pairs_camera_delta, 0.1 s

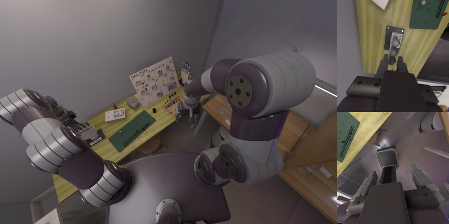R 96 32 646, 0 54 84, 99 -12 8, 94. L -567 85 751, 0 54 84, 62 66 -42, 27. Base. Camera 1676, 0 -54 -84

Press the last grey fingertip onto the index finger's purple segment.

R: position x=+0 y=+0 z=+0 rotation rx=+0.1 ry=-0.1 rz=+0.0 | L: position x=+0 y=+0 z=+0 rotation rx=+0.0 ry=+0.1 rz=+0.0 | base forward=+0 left=+0 turn_left=+0.0
